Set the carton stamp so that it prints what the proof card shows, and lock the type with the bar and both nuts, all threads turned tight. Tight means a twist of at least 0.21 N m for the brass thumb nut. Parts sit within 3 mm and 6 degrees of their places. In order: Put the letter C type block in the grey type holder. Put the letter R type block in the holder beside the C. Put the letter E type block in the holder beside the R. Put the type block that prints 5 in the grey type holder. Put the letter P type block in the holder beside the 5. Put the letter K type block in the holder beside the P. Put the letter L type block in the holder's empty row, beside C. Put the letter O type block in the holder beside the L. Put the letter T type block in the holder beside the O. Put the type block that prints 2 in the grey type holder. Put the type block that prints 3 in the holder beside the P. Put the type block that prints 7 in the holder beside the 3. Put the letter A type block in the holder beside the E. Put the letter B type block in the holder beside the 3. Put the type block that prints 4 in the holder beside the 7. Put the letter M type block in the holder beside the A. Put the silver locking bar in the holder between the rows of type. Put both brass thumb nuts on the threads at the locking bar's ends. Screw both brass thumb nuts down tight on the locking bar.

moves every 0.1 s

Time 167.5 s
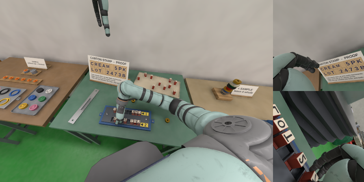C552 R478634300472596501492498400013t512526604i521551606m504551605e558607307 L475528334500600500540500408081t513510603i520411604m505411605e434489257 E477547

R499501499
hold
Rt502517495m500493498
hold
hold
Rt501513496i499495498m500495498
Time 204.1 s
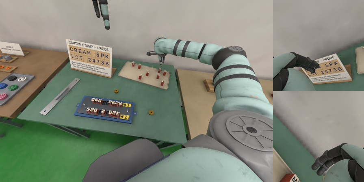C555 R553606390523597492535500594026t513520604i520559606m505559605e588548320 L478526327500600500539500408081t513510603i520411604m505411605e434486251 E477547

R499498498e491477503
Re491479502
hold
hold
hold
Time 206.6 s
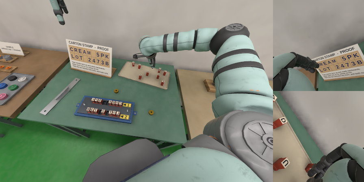C555 R531601372529595486531504595000t513531604i520543605m505545605e577534323 L446526331500600500539500408081t513510603i520411604m505411605e415490247 E477547

R449493458494497495500t499504500 L473498502
R449495457494497495500t500504500 L480499501
R449495457494497495500t500505500 L489499499
R449495458494497495500t500504499i499498500m500497499
R449496458494497495500t501509496i499495498m500495497
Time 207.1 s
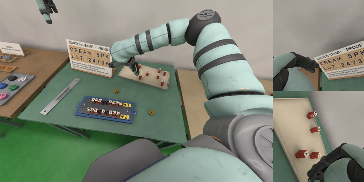C555 R503599349539590479526511596000t513535605i520542605m505542605e552528326 L439526332500600500539500408081t513510603i520411604m505411605e411491245 E477547

R450496458494497496500t501509496 L501498499
R450496458494497496500t500503499i499498499m500498499
R450497459495496496500i499499500e445500484
R451498459495497496500e446506481
R452501459495498496500e447508476
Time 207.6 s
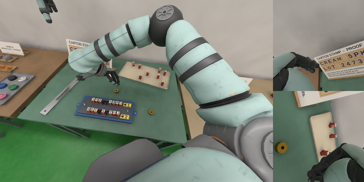C555 R477598326548583473522518596000t513535604i520542605m506541605e522525318 L439526332500600500539500408081t513510603i520411604m505411605e412491245 E477547

R454506461496498497500e451513474
R461513466497498498500
R476521478
R491524491500499500500
R500516498
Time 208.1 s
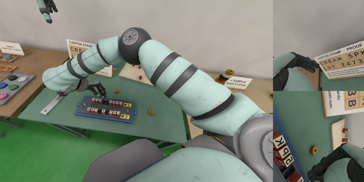C555 R462607314553580471520521596000t513535604i520542605m506541605e503534307 L439526332500600500539500408081t513510603i520411604m505411605e412491246 E477547

hold
R502499500
hold
hold
hold
R502499500 L502498499
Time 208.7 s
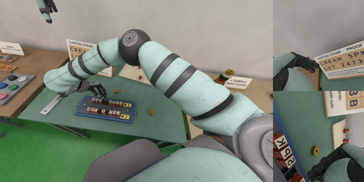C555 R462608314552581472520521596000t513535604i520542605m506541605e503535307 L439526332500600500539500408081t513510603i520411604m505411605e412491245 E477547

R503499501 L503497499
hold
hold
hold
R502486501
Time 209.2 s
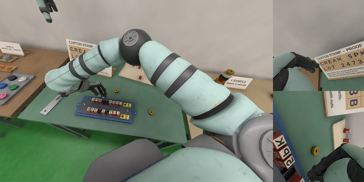C555 R462608314552581472520521596000t513535604i520542605m506541605e503535307 L439525332500600500539500408081t513510603i520411604m505411605e412491245 E477547

R504474506t500500499i500502500m500502500
R511473523501498502500t500492500i500506500m501510500
R519478541503496504500t500487500i501515500m501515500e529495522
R524487553504495505500t500487500i501516500m500514500
R527494558505494505500i500512500 L503499500
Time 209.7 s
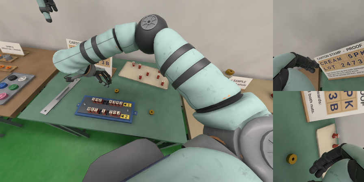C555 R469597331549584477514518597017t513524604i520553606m506555605e515530315 L439525332500600500539500408081t513510603i520411604m505411605e412491246 E477547

R528497559505493506500t500496500m499504500
R527499559505493507500
R527500558506492508500
R527500558506492508500
R527501558505492508500
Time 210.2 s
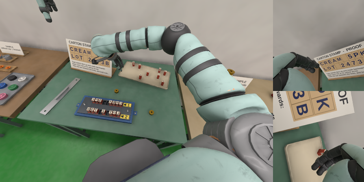C555 R483597364540591491499510599026t513520604i520559606m505559605e537537326 L440525332500600500539500408081t513510603i520411604m505411605e412491245 E477547

R527502559505492508500
R527502560505493508500
R526504559505493508500
R524508555504494507500
R522512549503495506500
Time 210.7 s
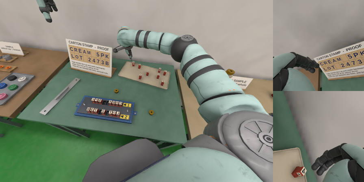C555 R496600397527596501486503599026t513520604i520559606m505559605e547546328 L439525332500600500539500408081t513510603i520411604m505411605e412491245 E477547

R514519532
R506523514502498502500
R502515504
R500504499
hold
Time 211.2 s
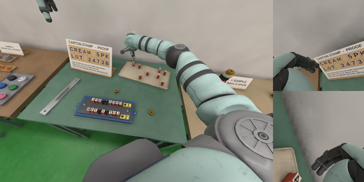C555 R500608406523597503483501598026t513520604i520559606m505559605e545553327 L440525332500600500539500408081t513510603i520411604m505411605e412491245 E477547

hold
hold
hold
hold
R499498497
hold
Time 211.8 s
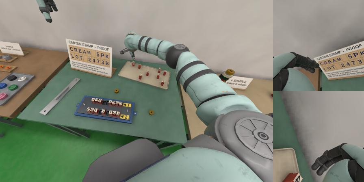C555 R500609406523597504482500598026t513520604i520559606m505559605e545553327 L440525332500600500539500408081t513510603i520411604m505411605e412491245 E477547

hold
hold
Re495497499
Re493492499
Re492489499
Re492489499
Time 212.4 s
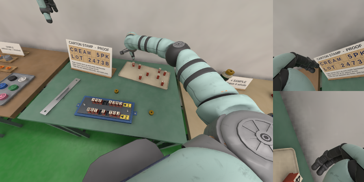C555 R500609406523597504482500598026t513520604i520559606m505559605e543550328 L439526332500600500539500408081t513510603i520411604m505411605e412491245 E477547

Re491490499
hold
hold
hold
R500503498
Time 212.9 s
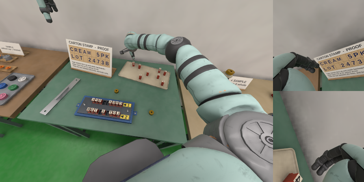C555 R500609406523597504482500598026t513520604i520559606m505559605e542546327 L439525332500600500539500408081t513510603i520411604m505411605e412491245 E477547

R499509497
R499514497501501499500
R500517498
R501517498
R501513498
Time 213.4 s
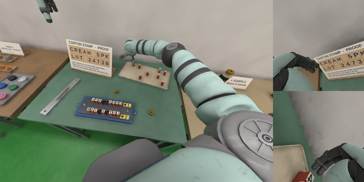C555 R499617406524597504483500599026t513520604i520559606m505559605e540552327 L439525332500600500539500408081t513510603i520411604m505411605e412491245 E477547

R502506498
hold
hold
R501498498
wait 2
Rt500505500i500494500m500495500
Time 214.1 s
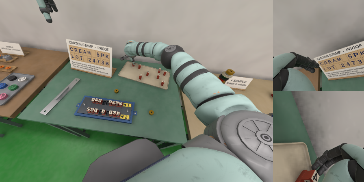C555 R500619406524597504483500599026t513520604i520558606m505559605e540553327 L439525332500600500539500408081t513510603i520411604m505411605e412491245 E477547

hold
Rt500505500i500494500m500495500
Rt500504500i500494499m500495500
Rt500499500i500494499m500495500
Rt500501500i500498500m500499500
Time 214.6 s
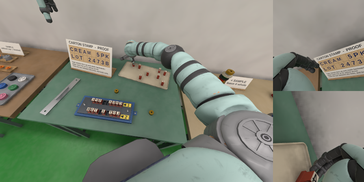C555 R500619406524597504483500599016t512523605i520550605m505551606e540553327 L439525332500600500539500408081t513510603i520411604m505411605e412491245 E477547

Rt501508498i499497499m500499499
Rt502516495i499496498m500497497
Rt502518494i499493497m499494497
Rt502516495i499492497
Ri499491497m499492497
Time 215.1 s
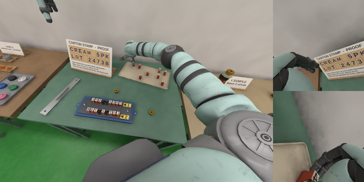C555 R500619406524597504483500599013t513526604i520551605m505552605e540553327 L439525332500600500539500408081t513510603i520411604m505411605e412491245 E477547

hold
Ri498491497m500493497e499508499
R500491498
R501480498t501510497i498494498m500495498
R498468491500501500500
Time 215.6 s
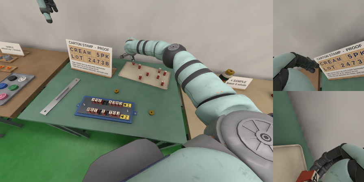C555 R500614406524597504484500599013t513526604i520551605m505552605e541553327 L439526332500600500539500408081t513510603i520411604m505411605e412491245 E477547

R493461480499502499500
R487465466499503498500t501511497i499493498
R480476452499503497500t501513496i499492498
R476486443498504496500t501515496m500494498
R475491440497505496500t501516495i499491497
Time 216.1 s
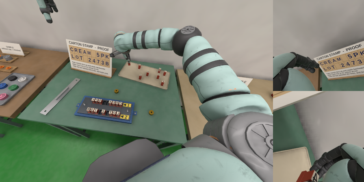C555 R490601383529596501490502599013t512526604i520551606m505552605e546538327 L439526332500600500539500408081t513510603i520411604m505411605e412491245 E477547

R475493440497505496500m500493497
R475494440497506496500t502515495
R475495440497506495500e469482490
R476495440497506495500
R475495440497506495500
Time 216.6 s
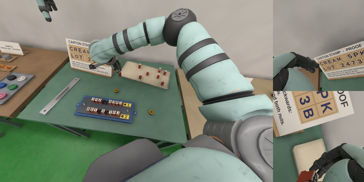C555 R478598351536593494500506600013t512526604i520551605m505552605e534528323 L440525332500600500539500408081t513510603i520411604m505411605e412491245 E477547

R475495440497506496500
R476496440496506496500
R476496440496506496500
R475497440497505496500
R475499440497505497500
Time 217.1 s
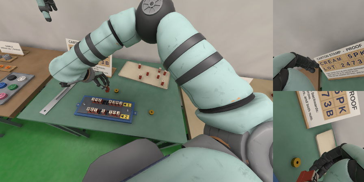C555 R464597319541590486510511599013t512526604i520551605m505552605e513520310 L440525332500600500539500408081t513510603i520411604m505411605e412491245 E477547

R477504442497505497500
R479510447498504498500e467511474
R485517461498503499500e475519484
R493524480e486522494
R499520493499500500500e492520500
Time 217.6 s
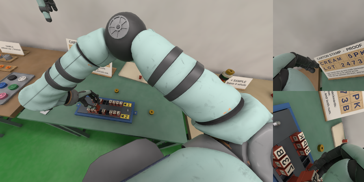C555 R456606299543588481516513598013t512526604i520551605m505552605e498526299 L440525332500600500539500408081t513510603i520411604m505411605e412491246 E477547

R502509498
R502501499t503510497i498494498m500495498
hold
L501498498
hold
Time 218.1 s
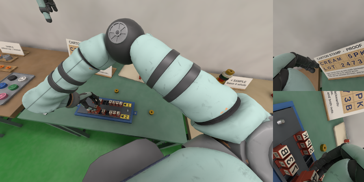C555 R456607299543588481516513598013t513525604i519551606m505552605e497528299 L439525332500600500539500408081t513510603i520411604m505411605e412491245 E477547

hold
R502498501
R502498501t501512497i499493498
R502499500
R502499500t501512496
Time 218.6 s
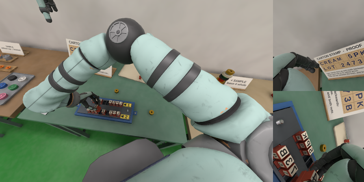C555 R456607299543588481516513598013t513525604i519551606m505552605e497528299 L439525332500600500539500408081t513510603i520411604m505411605e412491245 E477547

Ri499492497
R501499499t501513496
R501505499502501501500m500495498
R501511500503502502500
R502513499502502502500t501514496
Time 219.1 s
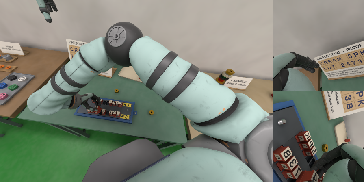C555 R456611299542589482517511598013t513525604i520551605m506552605e497530299 L439525332500600500539500408081t513510603i520411604m505411605e412491245 E477547

R503511498
R502507498
R501503499t502515495i499492497m499494497
R500501501
Rm500494498
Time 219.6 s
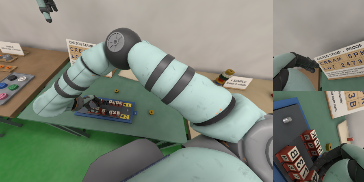C555 R456615299541589482518511598013t513526604i520551605m505552604e496532299 L439525332500600500539500408081t513510603i520411604m505411605e412491245 E477547

R500499502
R500499502501500501500
R502500500504499505500
R504501497507499509500
R505502496508499511500
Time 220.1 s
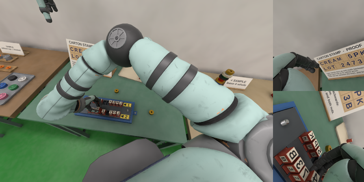C555 R457615299533594489516506599013t512525604i520550605m506551605e497531300 L439525332500600500539500408081t513510603i520411604m505411605e412491246 E477547

R506503496508499511500
R505504496507500509500
R504503496505500506500
R502502498503500503500
R501501499
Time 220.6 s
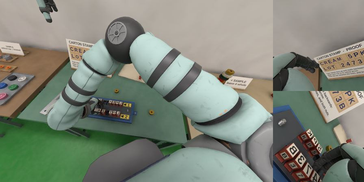C555 R458617298522598499515498599013t513525604i520551605m506552605e497528299 L439525332500600500539500408081t513510603i520411604m505411605e412491245 E477547

hold
hold
Rt501512496i499494498m499495498
Rt500504499i500498499m500498499
Rt500499500i500501500m500501500
Rt500499500i500501500
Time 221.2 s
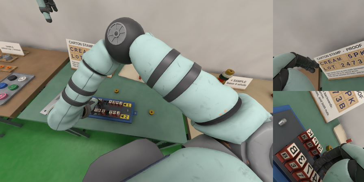C555 R458618298522598499515498599016t512524604i520552605m506553605e497528299 L439525332500600500539500408081t513510603i520411604m505411605e412491245 E477547

Rt500498500i500502500m500502500
Rt500498500i500502500m500503500
Rt500496500i500505500m500505500
Rt500497500i500505500
Rm500503500
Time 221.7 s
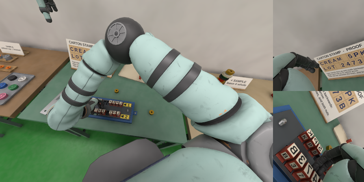C555 R458618298522598499515498599025t512520604i520557605m506558605e497528299 L439525332500600500539500408081t513510603i520411604m505411605e412491245 E477547

hold
R501497499
R502487500
R504476502
R516473513e520481513
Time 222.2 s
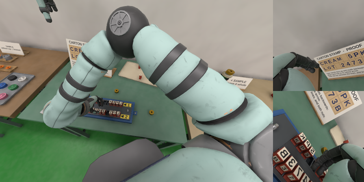C555 R459611299522598499515498599026t512520604i520558605m506559605e499524299 L439525332500600500539500408081t513510603i520411604m505411605e412491245 E477547

R529475525500501500500e531482523
R538482535500502500500e539486528
R544488541500503499500
R546493542500503499500
R546494542500503499500
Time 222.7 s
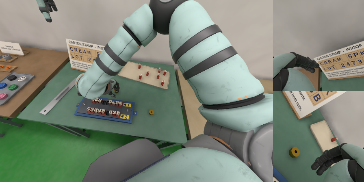C555 R481604320521598497519498598026t512520604i520558605m506559605e520515312 L439525332500600500539500408081t513510603i520411604m505411605e412491245 E477547

R546495542500503499500e551500522
R546495542500504499500e552504519
R546495542500504499500
R545495542500503499500
R545495542500503499500
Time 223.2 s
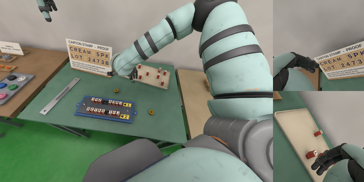C555 R505602344522597495525499597026t512520604i520558605m506559605e549516321 L439525332500600500539500408081t513510603i520411604m505411605e412491245 E477547

R545496541500503499500
R545496541500504499500
R545496541
R544496541501503500500
R545497542501503500500
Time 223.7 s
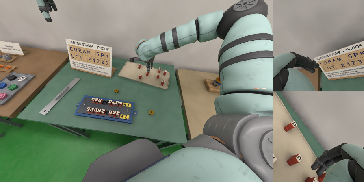C555 R530601367522597493531500595026t512520604i520558605m506559605e571521321 L439525332500600500539500408081t513510603i520411604m505411605e412491245 E477547

R544497542500503499500
R543499541500503499500
R541503539501502500500
R536507534501501500500
R523514522501501500500
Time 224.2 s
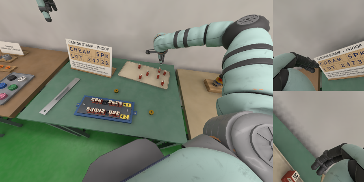C555 R552603388523597491536501593026t512520604i520558605m506559605e581528320 L439525332500600500539500408081t513510603i520411604m505411605e411491245 E477547

R510519510
R502512502
hold
R498499498
hold
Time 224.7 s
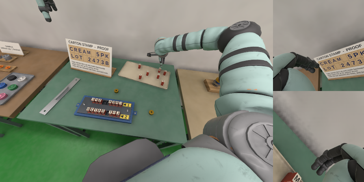C555 R554608390522597491536500593026t512520604i520558605m506559605e581532321 L439525332500600500539500408081t513510603i520411604m505411605e412491245 E477547

R499498499
hold
R498497499
R497497498
hold
hold
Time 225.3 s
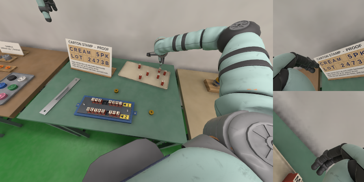C555 R553608390522597491536500593026t512520604i520558605m506559605e581531321 L439525332500600500539500408081t513510603i520411604m505411605e412491245 E477547

hold
R499503499
R498509499
R498515499
R499517499
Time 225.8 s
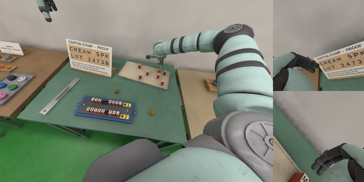C555 R553614390522597491536500593026t512520604i520558605m506559605e579534322 L439525332500600500539500408081t513510603i520411604m505411605e412491245 E477547

R500517498
R501513497e494506503
R501506497
R500500498
hold
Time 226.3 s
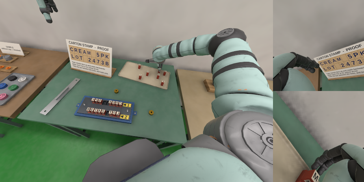C555 R553620390522597491536500593026t512520604i520558605m506559605e578537324 L439525332500600500539500408081t513510603i520411604m505411605e411491245 E477547

hold
Rt500502500i500498500m500498500
Rt500505500i500495500m500495500
hold
Rt500504500i500495500m500495500
Rt500503500i500495500m500495500
Rt500499500i500495500m500495500
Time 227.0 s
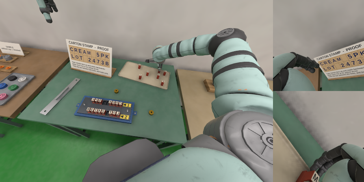C555 R553619390522597491536500593016t512524604i521552605m506553605e578537324 L439525332500600500539500408081t513510603i520411604m505411605e411491245 E477547

Rt501503499i499499499m499499499
Rt501511497i499497498m499498498
Rt502517495i499495498m499496497
Rt502516495i499493498m500494497
R500496499
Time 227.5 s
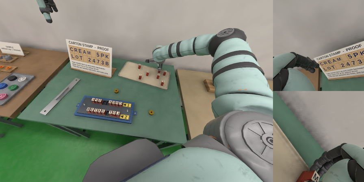C555 R553619390522597491536500593013t513526604i520552605m505552605e578537323 L439525332500600500539500408081t513510603i520411604m505411605e411491245 E477547

R500485499t501514496m500493498
R498472497
R489464490499499499500
R478462481498498497500
R465471470497498497500
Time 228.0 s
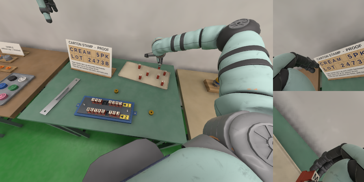C555 R548606386524597491534501594013t513526604i520552605m506552605e579529321 L439525332500600500539500408081t513510603i520411604m505411605e411491245 E477547

R454482463496498497500
R449489460495498496500e465484505
R449493458494497495500e460486505
R449494457494497495500
R449494458494497495500
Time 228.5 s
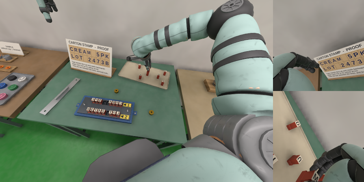C555 R523600365532594484529506595013t513526604i520552605m506552605e563521323 L439525332500600500539500408081t513510603i520411604m505411605e412491245 E477547

R449494458494497495500
R449495457494497495500
R449496458494497495500
R449497458494497496500
R449497458494497496500
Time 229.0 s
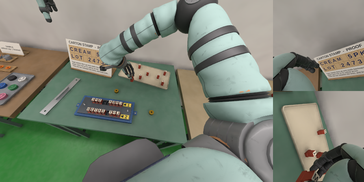C555 R495598342542588477525513596013t513526604i520552605m506552605e535517319 L439525332500600500539500408081t513510603i520411604m505411605e412491245 E477547

R450497459495497495500
R451498459495497496500
R451500459496497497500
R455507461496498497500e455519476
R461514466497498497500e462526478
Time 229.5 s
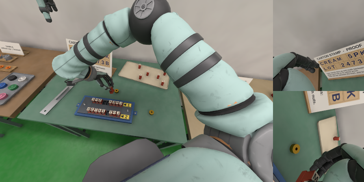C555 R469599320551582472521520596013t513526604i520552605m506552605e507521306 L439525332500600500539500408081t513510603i520411604m505411605e412491245 E477547

R476521479
R491524492
R499515498
hold
hold
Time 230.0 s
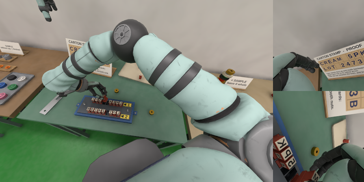C555 R462607314552581472520521596013t513526604i520552605m506552605e500529302 L440525332500600500539500408081t513510603i520411604m505411605e412491245 E477547

R502498500
hold
hold
R502499500
R503500500
